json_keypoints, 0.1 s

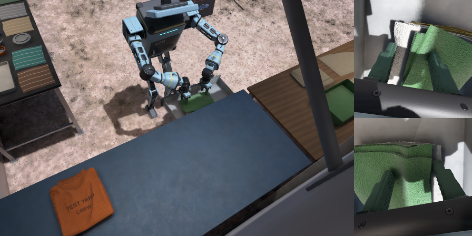R 517 -43 756, 9 0 -100, -100 0 -9, 57. L 516 166 758, 9 0 -100, 100 0 9, 47. Base. Camera 1493 -809 2323, -45 33 -83, 51 86 6
{"right": {"points": [506.8, -42.6, 875.8, 555.5, -43.2, 759.5, 478.6, -43.0, 752.9]}, "left": {"points": [505.8, 166.1, 877.5, 549.7, 166.1, 760.9, 482.6, 166.0, 755.0]}, "base": [0.0, 0.0, 0.000]}

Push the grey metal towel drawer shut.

{"right": {"points": [505.1, -42.7, 877.4, 548.8, -42.6, 758.7, 468.6, -42.3, 756.3]}, "left": {"points": [503.8, 166.0, 879.0, 546.5, 165.9, 760.3, 468.9, 165.8, 757.8]}, "base": [0.0, -0.1, 0.000]}
